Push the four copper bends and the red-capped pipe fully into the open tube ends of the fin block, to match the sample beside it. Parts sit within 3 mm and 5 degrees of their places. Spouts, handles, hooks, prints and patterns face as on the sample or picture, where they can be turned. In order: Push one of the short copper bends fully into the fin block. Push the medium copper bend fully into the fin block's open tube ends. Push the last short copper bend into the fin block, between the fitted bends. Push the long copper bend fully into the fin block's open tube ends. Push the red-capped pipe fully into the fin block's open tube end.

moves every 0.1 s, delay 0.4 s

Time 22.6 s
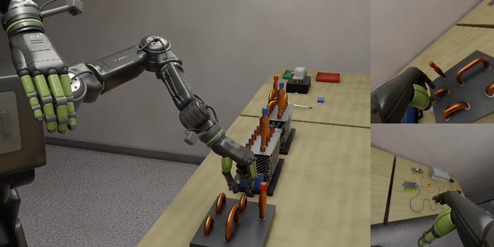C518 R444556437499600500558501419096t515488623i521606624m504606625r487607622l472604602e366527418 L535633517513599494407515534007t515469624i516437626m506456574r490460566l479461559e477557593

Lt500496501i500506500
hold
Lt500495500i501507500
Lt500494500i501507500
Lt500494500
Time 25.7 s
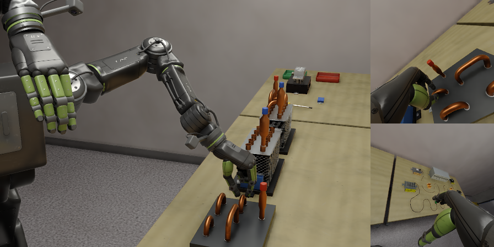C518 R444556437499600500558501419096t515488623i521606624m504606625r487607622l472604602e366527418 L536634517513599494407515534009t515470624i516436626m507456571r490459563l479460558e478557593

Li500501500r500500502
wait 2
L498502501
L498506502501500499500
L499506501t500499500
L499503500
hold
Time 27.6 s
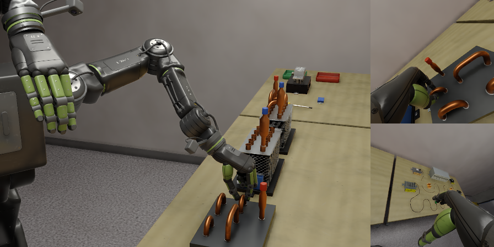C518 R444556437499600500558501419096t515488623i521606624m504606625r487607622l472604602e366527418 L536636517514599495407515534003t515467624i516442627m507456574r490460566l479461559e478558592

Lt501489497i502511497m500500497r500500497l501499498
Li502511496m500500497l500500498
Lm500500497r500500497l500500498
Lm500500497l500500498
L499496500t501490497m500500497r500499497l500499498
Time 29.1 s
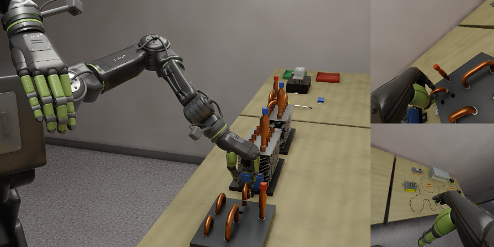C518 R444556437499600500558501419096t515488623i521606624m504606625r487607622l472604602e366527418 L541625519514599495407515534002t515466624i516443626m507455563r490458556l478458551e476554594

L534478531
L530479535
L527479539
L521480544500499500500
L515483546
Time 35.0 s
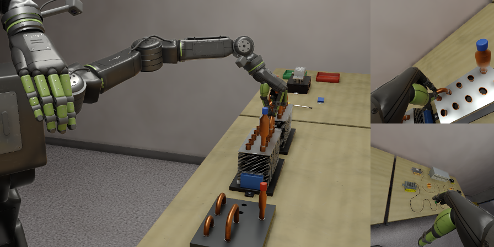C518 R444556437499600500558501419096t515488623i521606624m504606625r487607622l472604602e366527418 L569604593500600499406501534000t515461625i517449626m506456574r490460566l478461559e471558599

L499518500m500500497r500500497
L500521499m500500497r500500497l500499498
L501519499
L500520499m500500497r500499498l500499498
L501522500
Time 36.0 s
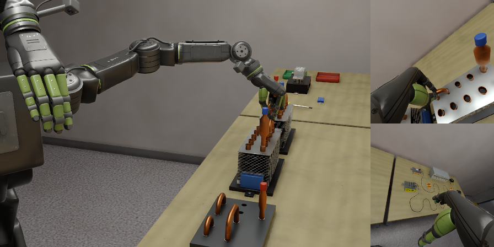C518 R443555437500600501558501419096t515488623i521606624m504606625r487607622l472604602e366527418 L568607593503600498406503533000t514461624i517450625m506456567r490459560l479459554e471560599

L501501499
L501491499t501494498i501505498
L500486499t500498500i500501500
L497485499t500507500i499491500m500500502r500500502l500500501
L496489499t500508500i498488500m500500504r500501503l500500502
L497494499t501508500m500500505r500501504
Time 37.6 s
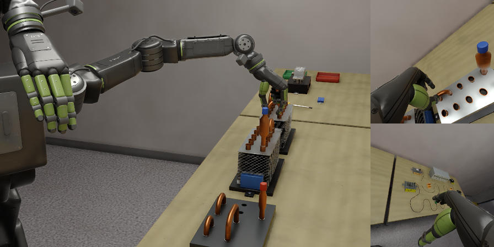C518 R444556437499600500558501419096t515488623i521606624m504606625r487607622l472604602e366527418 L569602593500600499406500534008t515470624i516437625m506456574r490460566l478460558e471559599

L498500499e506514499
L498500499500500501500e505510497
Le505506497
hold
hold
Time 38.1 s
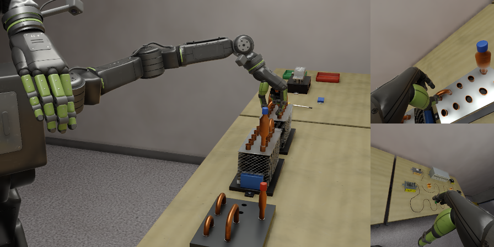C518 R444555438499600500558501419096t515488623i521606624m504606625r487607622l472604602e366527418 L569602594501600500406501534008t515470624i516437625m506456574r490460566l479460559e472566600

hold
L498491499
L499482496
L503471488499500499500
L506466477498499498500
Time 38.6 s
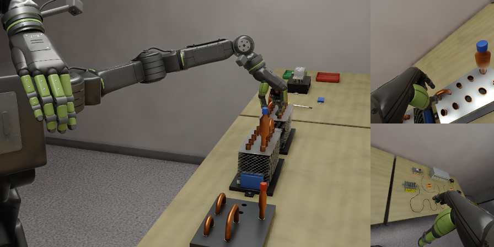C518 R444556437499600500558501419096t515488623i521606624m504606625r487607622l472604602e366527418 L569602594500600500406500534008t515470624i516437625m506456574r490460566l479460559e473568599

L507471465497498497500
L508480455496498497500
L506491450495497496500
L501501448494497495500
L495509450494497495500
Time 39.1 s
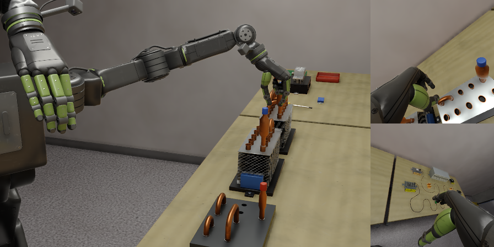C518 R444556437499600500558501419096t515488623i521606624m504606625r487607622l472604602e366527418 L571589584503600497405503532008t515470624i516437625m506456574r490460566l479460559e476566596

L490514452494497495500
L484519455494496495500
L479522457493496495500
L474525461493497495500
L471527465494497495500
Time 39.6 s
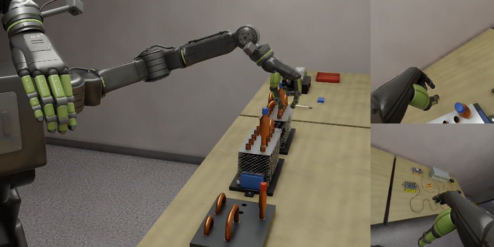C518 R444556437499600500558501419096t515488623i521606624m504606625r487607622l472604602e366527418 L572590559510599488405513527008t515470624i516437625m506456574r490460566l479460559e474566598

L467528469494497496500
L463529472493497496500e487505509
L460529476494497496500
L459529479494497496500
L457529484495497496500
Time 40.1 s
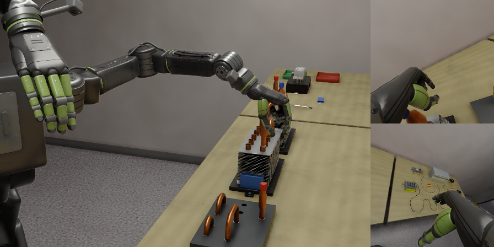C518 R444556437499600500558501419096t515488623i521606624m504606625r487607622l472604602e366527418 L559604538520595478405525519008t515470624i516437625m506456574r490460566l479460559e466563604

L457529487495497497500
L458527489497498498500
L461525491498499499500
L472520495
L483514497500500500500
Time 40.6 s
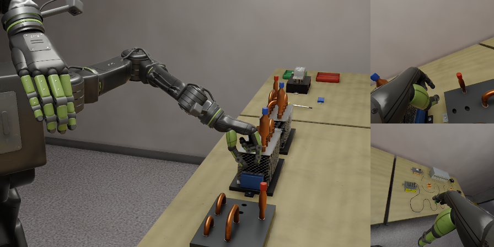C518 R444556437499600500558501419096t515488623i521606624m504606625r487607622l472604602e366527418 L535621526529590468406534510008t515470624i516437625m506456574r490460566l479460559e459570609

L492507498
L497502500
hold
L499499500
L499500499
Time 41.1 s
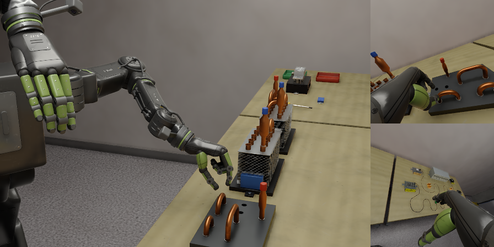C518 R444556437499600500558501419096t515488623i521606624m504606625r487607622l472604602e366527418 L522630523531589466407535508008t515470624i516437625m506456574r490460566l479460559e456575610

L500504497
L502508496500500499500
L503509496
L502508497
L500506498
L500503499
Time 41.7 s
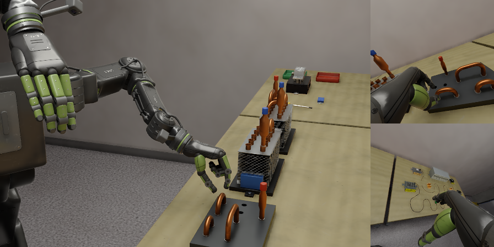C518 R444556437499600500558501419096t515488623i521606624m504606625r487607622l472604602e366527418 L522633522531589466407535508008t515470624i516437625m506456574r490460566l479460559e457576609

hold
L499499499
Lt500495500i500504500
hold
hold
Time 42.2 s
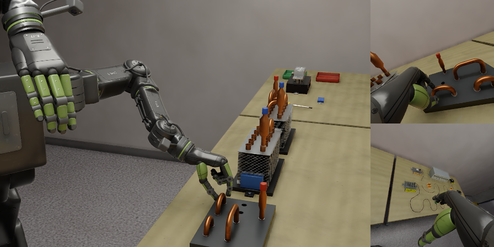C518 R444556437499600500558501419096t515488623i521606624m504606625r487607622l472604602e366527418 L523636521531589466407536508008t515470624i516437625m506456574r490460566l479460559e459577608

Lt500496500i501504500
Lt500498499i500502499
Lt500494498i501506498m500500498r500499499l500500499
Lt500490496i501510496m500500497r500500497l500500497
Lt501489497
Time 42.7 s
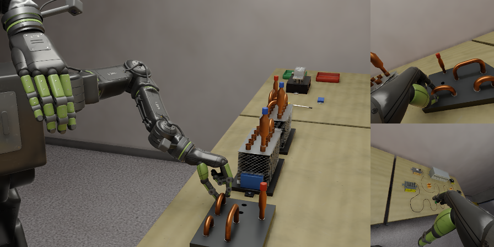C518 R444556437499600500558501419096t515488623i521606624m504606625r487607622l472604602e366527418 L523636521531589466407536508003t515466625i516440625m506456574r490460566l479460559e460577608

Lm500500497r500500497
Lm500500497r500500497l501499498
Lm500500497l501499498
Lm500500497r500500497l501499498
Lm500500497r500500497l500500498
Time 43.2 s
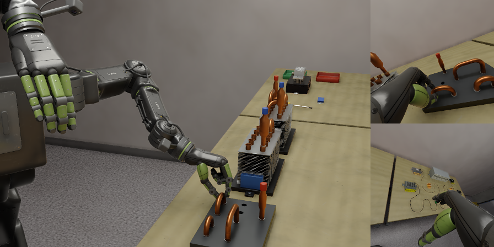C518 R444556437499600500558501419096t515488623i521606624m504606625r487607622l472604602e366527418 L523636521531589466407536508001t515464624i516442625m506456571r490460563l479460556e460577608

hold
L499496500t501491497m500500497r500499497l500500498
L499492500
L499487500
L498483501m500499497r499499499l500499499e492498505
L493481510500501500500
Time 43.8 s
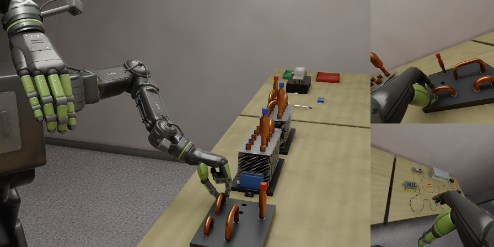C518 R444556437499600500558501419096t515488623i521606624m504606625r487607622l472604602e366527418 L523636521531589466407536508001t515464624i516442625m506456566r490460558l479459553e459577608

L488481521500503500500i501508497r499498499
L485480534500507500500
L484477542500511500500i501508498
L488475547500514499500
L493474547500516499500
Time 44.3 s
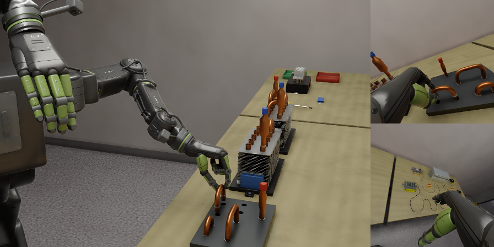C518 R444556437499600500558501419096t515488623i521606624m504606625r487607622l472604602e366527418 L521628526530589466407535510001t515464624i516442625m506455563r490458556l478458551e451574612

L501472545500517499500
L509471543500518500500
L519473539500519500500
L528474533500519500500e533484486
L536477525500518500500
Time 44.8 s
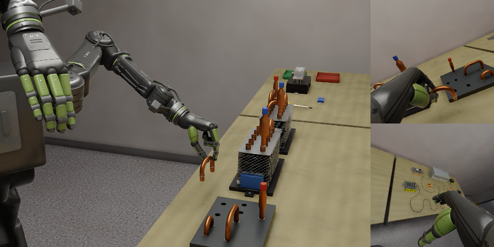C518 R444555438499600500558501419096t515488623i521606624m504606625r487607622l472604602e366527418 L516617548522589461412535531001t515464624i516441625m506455562r490458556l478458551e429545612

L542480519500517500500
L547484512500516500500
L548488506500514500500t502492498
L545493501500510500500
L539498498500506499500
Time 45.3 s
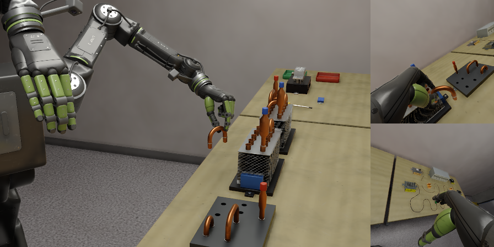C518 R444555438499600500558501419096t515488623i521606624m504606625r487607622l472604602e366527418 L533604567506590456429535561001t515464624i516441625m506455562r490458556l478458551e448536604

L526503497
L514505498
L505503500
hold
hold
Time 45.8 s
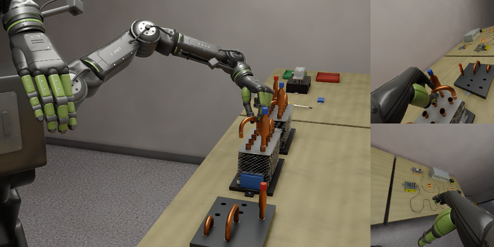C518 R445556437499600500558501419096t515488623i521606624m504606625r487607622l472604602e366527418 L555603568498590456440534572001t516464624i516441625m506455562r490458556l478458551e472549595

hold
L499499500500500500500
L499500500499500501500
L499503501499500503500
L499504501499500503500
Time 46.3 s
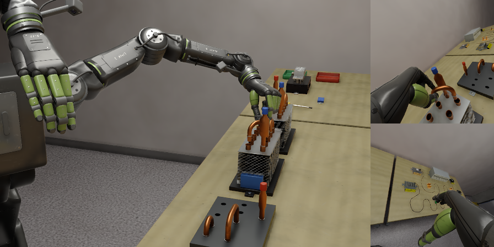C518 R444556437499600500558501419096t515488623i521606624m504606625r487607622l472604602e366527418 L557604568499590455439535572001t516464624i516441625m506455562r490458556l478458551e474551594

L499504501498500503500
L498504500
L498503500500500501500
L498502500
L498501500
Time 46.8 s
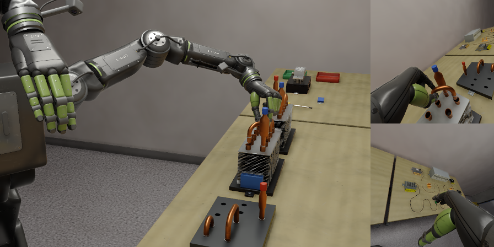C518 R444556437499600500558501419096t515488623i521606624m504606625r487607622l472604602e366527418 L557606568495588453438534571001t516464624i516441625m506455562r490458556l478458551e476553593

L498501499
L499502499
hold
hold
hold
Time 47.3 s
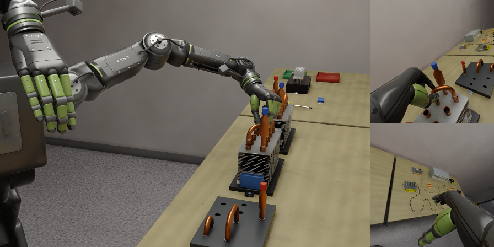C518 R444556437499600500558501419096t515488623i521606624m504606625r487607622l472604602e366527418 L557608569494588453438533571001t516464624i516441625m506455562r490458556l478458551e477554593

Lt501494498i501506498
Lt500498500i500502500
Lt500501500i500499500
Lt500503500i500497500
Lt500503500i500497500
hold
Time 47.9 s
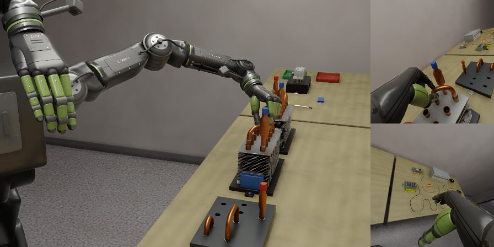C518 R444556437499600500558501419096t515488623i521606624m504606625r487607622l472604602e366527418 L557608569494588453438533571002t515465624i516441626m506455562r490458556l478458551e477555593

Lt500502500m500501503r500501502l500501501
Lm500500504r500501504l501503503
L498498500m500501508r501503505l501502505
L498496500500498500500t500501500m500501504r500501506l500501503
L498493501502496501500m500500503l500500502
L499491500504491503500m500500502r500499503l500500502
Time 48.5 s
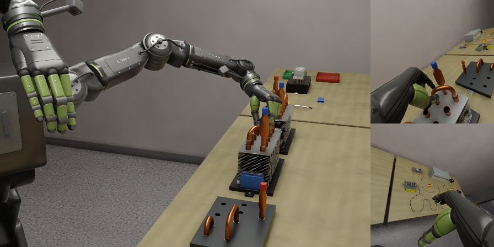C518 R444556437499600500558501419096t515488623i521606624m504606625r487607622l472604602e366527418 L557608569494588453438533571007t515469624i516437626m507455565r490458558l478460552e477555593

L499490499506487504500m500499503r500500502
L497491498506485504500m500500502r500500502
L497492497506485504500m500500502l500500502
L496494496507485505500m500500502r500500501
L496495495507485505500t500495500i500506500m500501503r500500501l501500502
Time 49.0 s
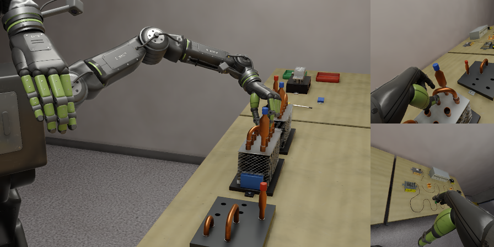C518 R444556437499600500558501419096t515488623i521606624m504606625r487607622l472604602e366527418 L557606569496591458428527564008t515469624i516437626m507456571r490459564l478461557e473547594

L496495495507485504500
L495495495506485504500t500495500i501506500
L494496496506485504500t500495500i501506500
L494496495507486504500t500496500i501506500
L493496495507486504500t500495500i501506499
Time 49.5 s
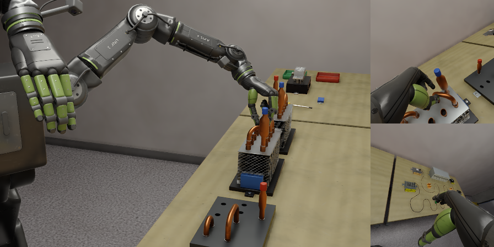C518 R444556437499600500558501419096t515488623i521606624m504606625r487607622l472604602e366527418 L555603568499595469411513544002t515466624i516441626m507457574r490460566l479461559e466531590

L494497495506487504500t500495500i500504499
L496500498503492502500
L498503500t501495498i501506498m500500499r500500499l500500499
L499504501500500500500t500496498m500500497r500500497l500500498
L498504501t500493497i501508497l500500497
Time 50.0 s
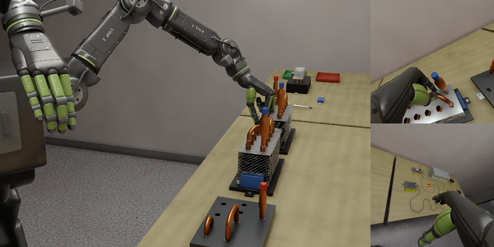C518 R444556437499600500558501419096t515488623i521606624m504606625r487607622l472604602e366527418 L552602566498598482402501517000t515460625i517448626m507457575r490460566l479461559e465517576

L499505500t500495498i501505498m500500497r500500497
L499506500m500500497r500500497l500499498
L499508500t500493498i501507498r500499498l500499498
L499510500t500489496i501511496m500500497r500499498
L499514500t500490496i501510496m500500497r500500497l501499498
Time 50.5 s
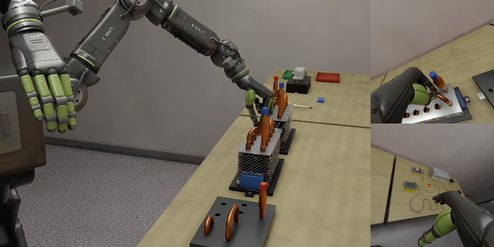C518 R444556438499600500558501419096t515488623i521606624m504606625r487607622l472604602e366527418 L552604566498598482401501516000t515460624i517449625m507457572r490460563l479461557e465518576

L499518500t501491497i501508497r500499497l500499498
L498521500t501491498m500499498r500499498l500500499
L498522500m500499500r500499500
L497523500i501505498
L497524499
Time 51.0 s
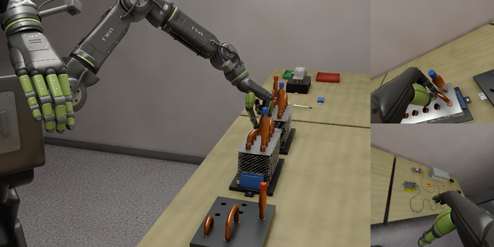C518 R444555437499600500558501419096t515488623i521606624m504606625r487607622l472604602e366527418 L553606567499598482401502516000t514462624i517452624m507457567r490459559l479459554e466519577

L497524499
hold
hold
L497518499
L497511499
L497501498
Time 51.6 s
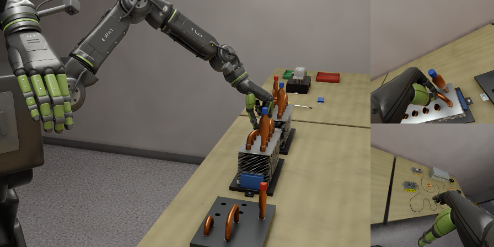C518 R443555437500600500558501419096t515488623i521606624m504606625r487607622l472604602e366527418 L553606567501598482401504516000t513463625i518454624m507456567r490458559l478460554e467520578

L497491498t502490497e496495497
L498486498t502495498i500501500m500501502r500501502l501500502e495494498
L497484498t501503499i499493500m500501505r500500502l500500503
L496489499t501509500i498487501m499500506r500503504l500500503
Li498488500m499500505r500502504l500500503
Lm500500502
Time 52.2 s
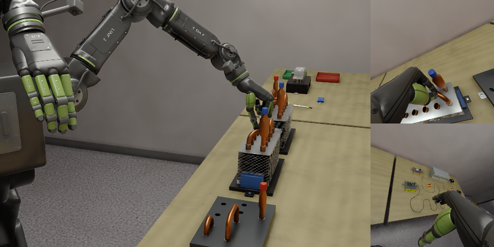C518 R445556438499600500559501419096t515488623i521606624m504606625r487607622l472604602e366527418 L553604567497598482401500517000t514460625i517450625m507456567r490458560l478460554e465518576

L500499500m500500501
Lr500499501l500501501
L498494500i500499500r500499501
L498487500
L498478499l501500501
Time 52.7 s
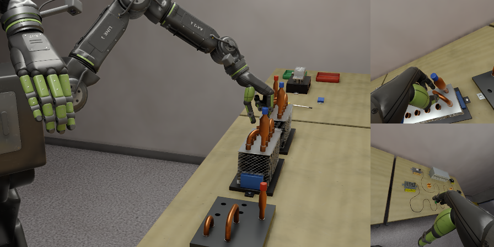C518 R444556437499600500558501419096t515488623i521606624m504606625r487607622l472604602e366527418 L552601566497598482401501517007t515469625i515438625m506456574r490461565l478460558e464517575

L498470499l501500501
L498467499
L498468500
L499475500
L499484500
